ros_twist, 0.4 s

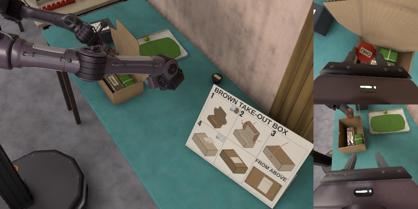R 619 -285 189, 7 74 -67, 99 -11 -1, 57. L 568 19 136, 53 10 -84, 17 -99 0, 55. Base. Camera 56 -1154 1254, 36 54 -77, 83 -55 0

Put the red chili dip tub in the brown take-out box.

right_twist: {linear: {x: 0.011, y: -0.002, z: 0.010}, angular: {x: 0.02, y: -0.02, z: 0.16}}
right_gripper: {position: 0.049}
left_twist: {linear: {x: 0.002, y: -0.050, z: 0.005}, angular: {x: 0.00, y: -0.01, z: 0.02}}
left_gripper: {position: 0.050}
cmd_vel: {linear: {x: 0.000, y: 0.000}, angular: {z: 0.000}}
